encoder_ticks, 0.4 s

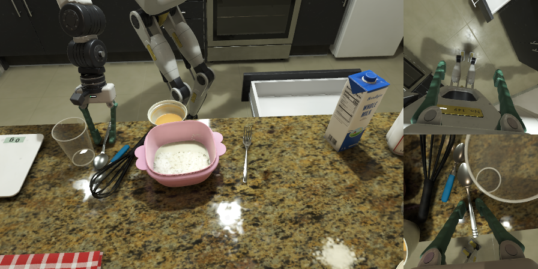R joints -9 123 -13 92 -27 6 -20, 502 -754 927, 24 -24 -94, -71 -71 0, 26. L joints 169 2 -85 100 -84 51 -166, 354 -23 1292, 0 -1 -100, 0 -100 1, 124. Torso joints 444. Camera 1131 -973 1564, -48 49 -73, 73 69 -2
1944,3453,1905,3094,1740,2113,1820,26,3976,2066,1081,3190,1097,2630,164,124,444

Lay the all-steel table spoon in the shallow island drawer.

1943,3450,1904,3094,1743,2111,1818,0,3977,2064,1081,3188,1097,2631,163,124,444
